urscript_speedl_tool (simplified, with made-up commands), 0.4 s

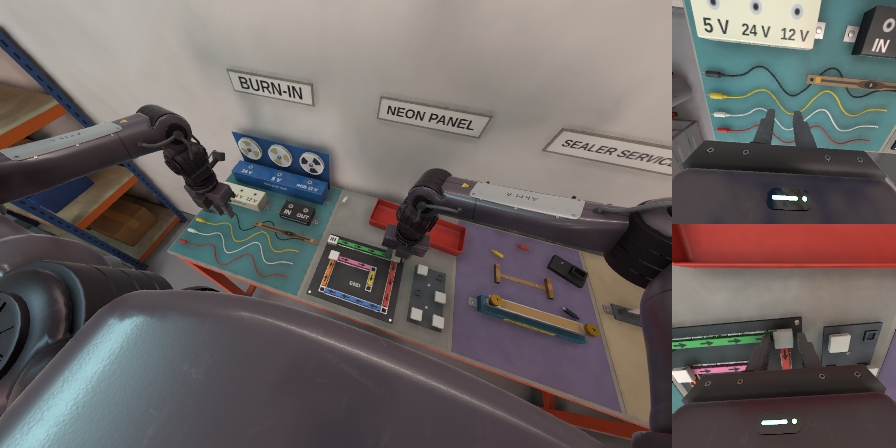R 183 616 283, 0 100 0, 95 0 -33, 38. L -335 552 395, 0 100 0, 95 0 -32, 26. Base. Camera 1474, 0 84 54, 100 0 0

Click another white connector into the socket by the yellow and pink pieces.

right: speedl(in_tool([-0.011, 0.058, -0.030, 0.00, 0.00, 0.00]), a=5)
right: rq_move(158)
left: speedl(in_tool([0.000, 0.000, 0.000, 0.00, 0.00, 0.00]), a=5)
left: rq_move(195)
set_base([0.000, 0.000, 0.000])
